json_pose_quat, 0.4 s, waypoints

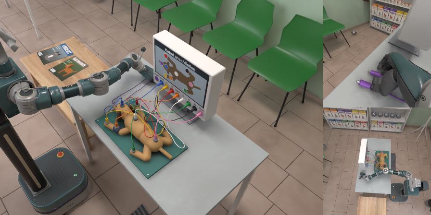R 810 -178 -3, 45 12 -89, 25 -97 0, 12, tips 18 28 106, 18 67 108, 6 44 74, -10 40 66, -22 40 59. Base. Camera -62 -1235 1209, 45 51 -74, 75 -66 0
{"arm": {"position": [0.810, -0.178, -0.003], "rotation": [0.030, -0.963, -0.123, -0.237], "gripper": 0.012, "thumb": [0.018, 0.028, 0.106], "index": [0.018, 0.067, 0.108], "middle": [0.006, 0.044, 0.074], "ring": [-0.010, 0.040, 0.066], "little": [-0.022, 0.040, 0.059]}, "base": [0.000, 0.000, 0.000]}

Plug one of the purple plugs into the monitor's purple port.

{"arm": {"position": [0.810, -0.177, -0.007], "rotation": [0.027, -0.964, -0.123, -0.236], "gripper": 0.004, "thumb": [0.017, 0.032, 0.106], "index": [0.019, 0.058, 0.108], "little": [-0.021, 0.040, 0.059]}}
